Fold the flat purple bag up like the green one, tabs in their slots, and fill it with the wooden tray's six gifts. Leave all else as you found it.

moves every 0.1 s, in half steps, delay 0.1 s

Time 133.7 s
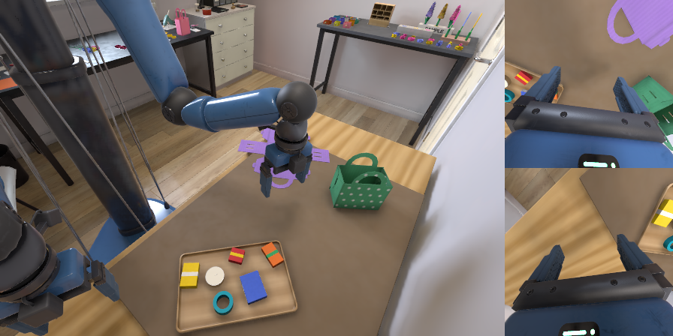C544 R430612282500600500589500546094e368571329 L521612351500600500589500546094e456578389

hold
R500496500 L500496500
R500484500e500484500 L500484500e500484500
R500468500e500468500 L500468500e500468500
R500456500e500460500 L499456502e500460500
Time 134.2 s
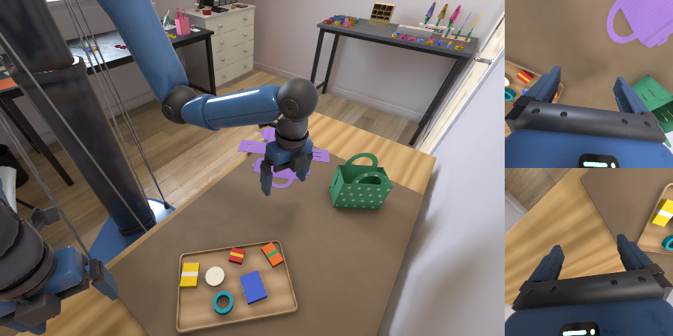C544 R430609282500600500589500546094e368570329 L522609351500600500589500546094e456576389

R499448502e501458498 L499448502e501460498
R499452502e501458498 L500452500e501458498
R500458500e500458500 L500458500e500458500
R500462500e500460500 L500462500e499460502
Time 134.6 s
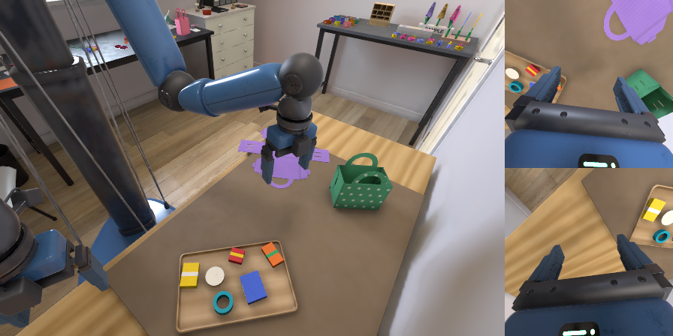C544 R430599282500600500589500546094e368561328 L522599351500600500589500546094e456567389

R500462500e500460500 L500462500e500460500
R499462502e499460502 L500460500e500460500
R499460502e500460500 L499458502e500460500
R500458500e500460500 L499460502e500460500
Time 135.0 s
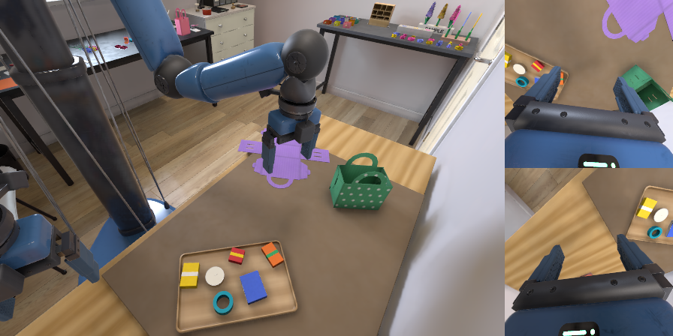C544 R430590282500600500589500546094e368552328 L522590351500600500589500546094e456558389

R500462500e500460500 L500464500e499460502
R500474500e496464502 L500476500e496464502
L498490499
hold
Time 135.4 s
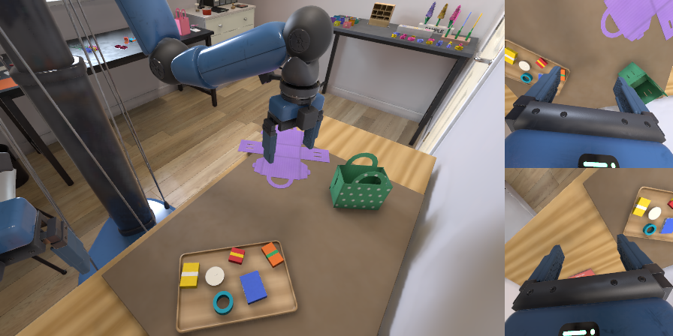C544 R430583282500600500589500546094e368543329 L522583351500600500589500546094e456550389

hold
hold
hold
hold
B499504503
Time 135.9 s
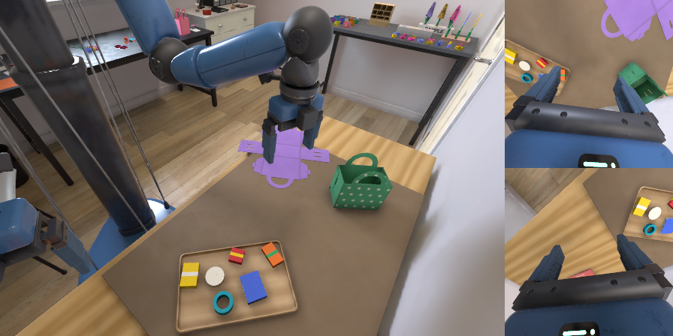C544 R430584282500600500589500546094e368543329 L521584351500600500589500546094e456549389

B498511509
B497519516
B496526522
B494533527
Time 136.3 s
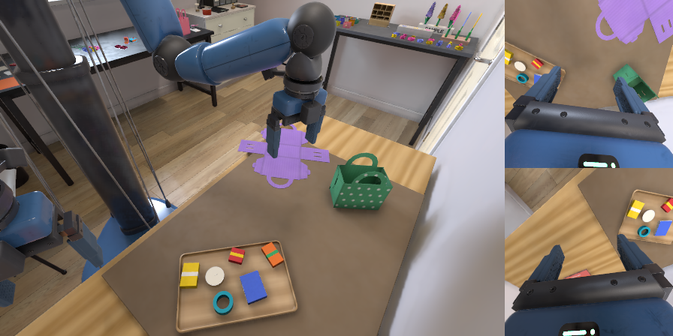C544 R435584285500600500588499548094e373543331 L525583357501600500588499548094e459549394

B493538532
R502498504 L503500506 B492542535
B491545538
B491547540
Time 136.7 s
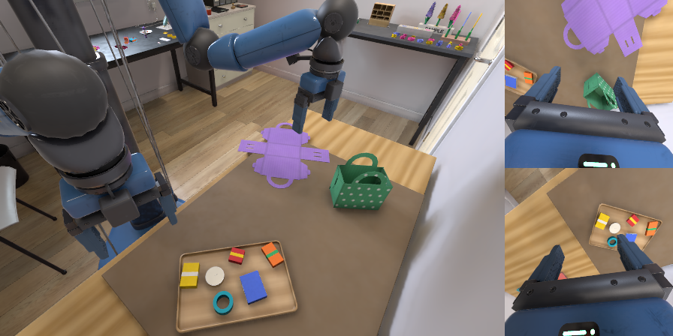C544 R460584303500600500583500557094e392543342 L542584383500600500583500556094e472549413

B491548541
B491547540
B491546539
B492543537
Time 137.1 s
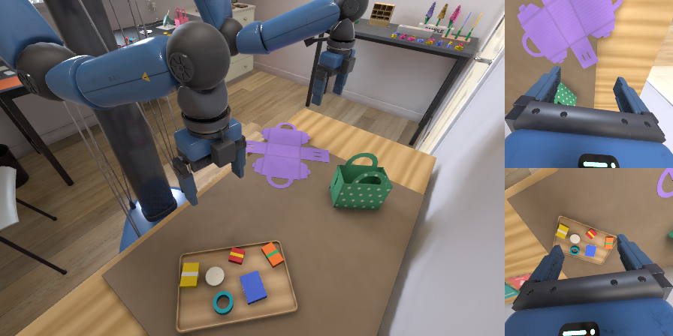C544 R487584329500600500575500566094e416543359 L560583418500600500575500566094e486549439

B493539533
B494534529
B495529524
B496522519
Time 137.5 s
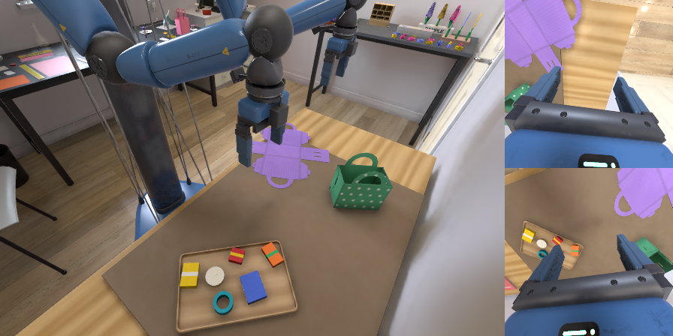C544 R508583353500600500568500574094e433543376 L571584450500600500568500574094e495549463

B497514512
B499506506
hold
hold
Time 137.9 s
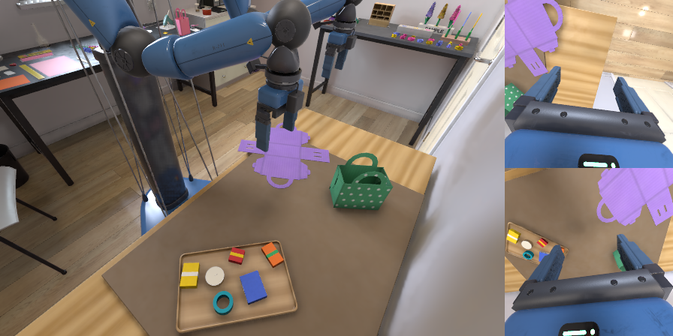C544 R516583364500600500565501576094e440543383 L574584463500600500565501576094e498549472

hold
hold
hold
R468514495500474500500 L493526474500492500500 B500500500
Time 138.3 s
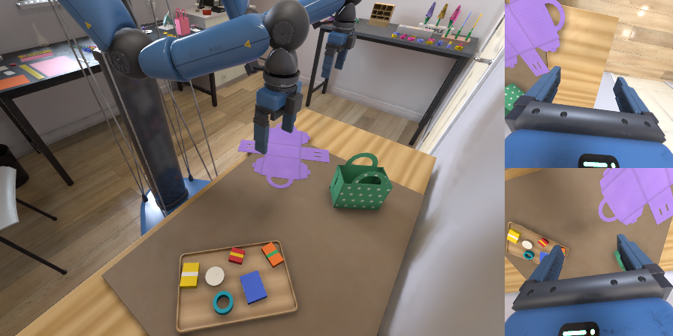C544 R515584362500600500565500576094e440543382 L573583461500600500565500576094e498549472

R430532482500448500495 L483550441500482500495
R407542472500434500500 L478560419500478500500
R397546468500426500493 L474564409500476500493
R396548469500422500500 L473570410499476498500
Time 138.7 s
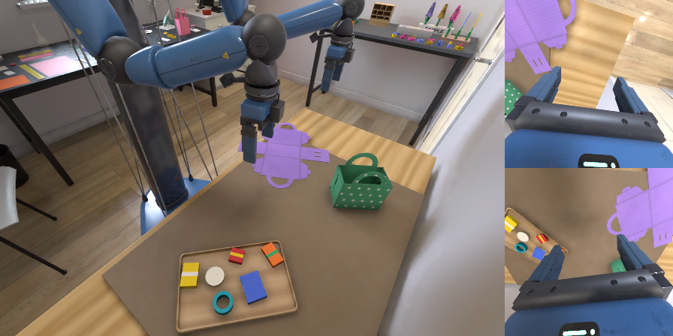C544 R503589359500600500537500593093e428549383 L571593451500600500556500583089e495550469

R399546471500422500497 L477572414499474498497
R401546475498424501500 L480572415498474501500
R401546475498424501500 L479570413498474501500
R400546473498422501500 L478570411499476498500
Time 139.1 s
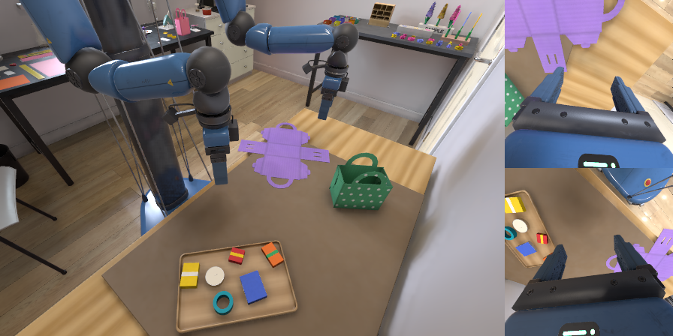C544 R480600352501600500479500598084e409554387 L565608431499600500539500592084e493550463

R402546472498424501496 L477568414499476498496
R416538476498438501500 L480556427499480498500
R437528482501454502500 L485542444497484499500
R467514491501474502500 L495522471
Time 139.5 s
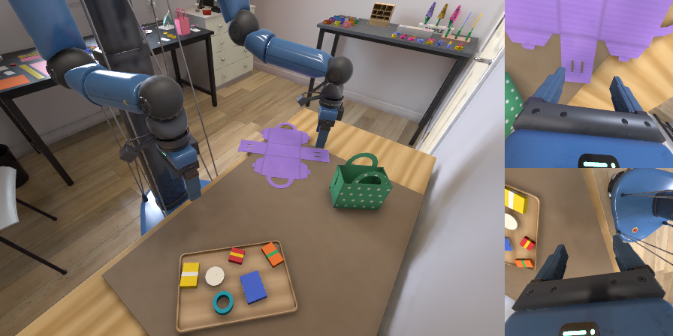C544 R459609347501600500432500573080e395556394 L560623413500600501522499598080e495548456

R492504498498490501500 L500506491
R501500502 L501500502500500500500
hold
L500502500
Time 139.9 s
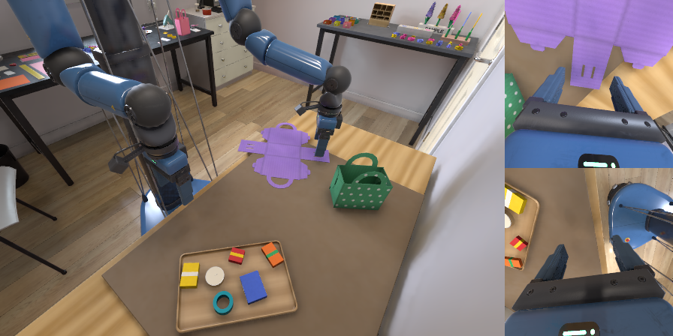C544 R455611346500600500423500564080e393556396 L560626409500600500518500598080e496547454

L499518498
L499536498
L500538500
L500526500
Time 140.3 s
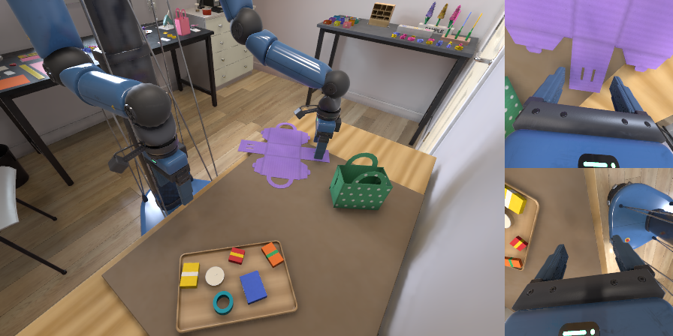C544 R455611346500600500423500564080e393556396 L559630409500600500518500598080e498546453

L500516500
L500510500
L500504500
hold
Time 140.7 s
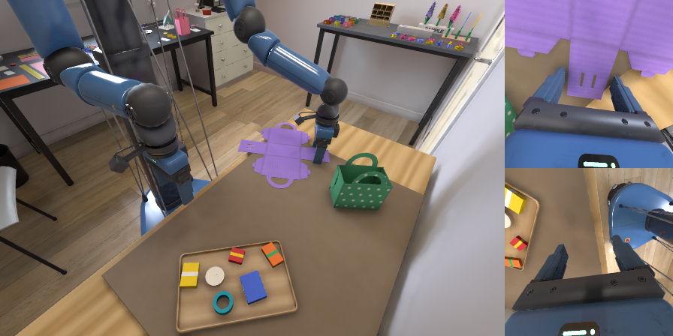C544 R455611346500600500423500564080e393556396 L560635409500600500519500598080e499545451

hold
L498504501500500500485
hold
hold
